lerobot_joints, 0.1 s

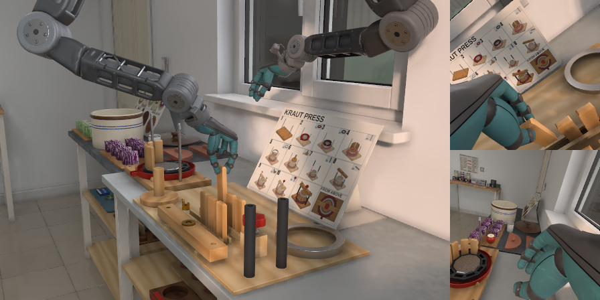R joints 0 41 -39 114 41 -32 17, 399 -67 313, -3 45 -89, 87 45 20, 20, tips 15 29 124, 23 64 125, 6 64 126, -10 40 66. L joints -15 32 -82 106 -42 -46 52, 40 -25 165, 1 0 -100, -64 77 -1, 7, tips 15 -33 124, 23 -55 125, 6 -56 126, -10 -41 58. Torso joints 761. Base. Camera -1046 -229 466, 96 17 -22, 18 -98 0
{"right_j1.pos": -0.5, "right_j2.pos": 41.0, "right_j3.pos": -39.2, "right_j4.pos": 113.5, "right_j5.pos": 40.6, "right_j6.pos": -32.1, "right_j7.pos": 17.5, "right_grip.pos": 21, "right_thumb_x.pos": 15.0, "right_thumb_y.pos": 29.2, "right_thumb_z.pos": 124.4, "right_index_x.pos": 23.2, "right_index_y.pos": 63.8, "right_index_z.pos": 125.4, "right_middle_x.pos": 6.1, "right_middle_y.pos": 64.4, "right_middle_z.pos": 125.5, "right_ring_x.pos": -9.9, "right_ring_y.pos": 40.2, "right_ring_z.pos": 65.9, "left_j1.pos": -14.9, "left_j2.pos": 31.5, "left_j3.pos": -82.2, "left_j4.pos": 105.8, "left_j5.pos": -41.7, "left_j6.pos": -46.1, "left_j7.pos": 51.8, "left_grip.pos": 8, "left_thumb_x.pos": 14.9, "left_thumb_y.pos": -33.4, "left_thumb_z.pos": 124.3, "left_index_x.pos": 23.3, "left_index_y.pos": -55.5, "left_index_z.pos": 125.5, "left_middle_x.pos": 6.4, "left_middle_y.pos": -55.7, "left_middle_z.pos": 125.5, "left_ring_x.pos": -9.9, "left_ring_y.pos": -40.9, "left_ring_z.pos": 58.0, "t1.pos": 760.5, "forward.pos": 0.0, "left.pos": 0.0, "turn_left.pos": 0.0}

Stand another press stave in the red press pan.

{"right_j1.pos": -0.4, "right_j2.pos": 41.0, "right_j3.pos": -39.2, "right_j4.pos": 113.5, "right_j5.pos": 40.6, "right_j6.pos": -32.1, "right_j7.pos": 17.5, "right_grip.pos": 21, "right_thumb_x.pos": 14.9, "right_thumb_y.pos": 29.0, "right_thumb_z.pos": 124.3, "right_index_x.pos": 23.5, "right_index_y.pos": 63.2, "right_index_z.pos": 125.1, "right_middle_x.pos": 6.1, "right_middle_y.pos": 64.6, "right_middle_z.pos": 125.6, "right_ring_x.pos": -9.9, "right_ring_y.pos": 40.2, "right_ring_z.pos": 66.0, "left_j1.pos": -14.5, "left_j2.pos": 34.5, "left_j3.pos": -81.6, "left_j4.pos": 114.7, "left_j5.pos": -38.0, "left_j6.pos": -51.2, "left_j7.pos": 48.6, "left_grip.pos": 0, "left_thumb_x.pos": 16.9, "left_thumb_y.pos": -48.3, "left_thumb_z.pos": 119.3, "left_index_x.pos": 21.8, "left_index_y.pos": -47.8, "left_index_z.pos": 122.7, "left_middle_x.pos": 5.9, "left_middle_y.pos": -48.3, "left_middle_z.pos": 122.2, "left_ring_x.pos": -9.9, "left_ring_y.pos": -41.5, "left_ring_z.pos": 56.7, "t1.pos": 760.3, "forward.pos": 0.1, "left.pos": 0.1, "turn_left.pos": 0.0}
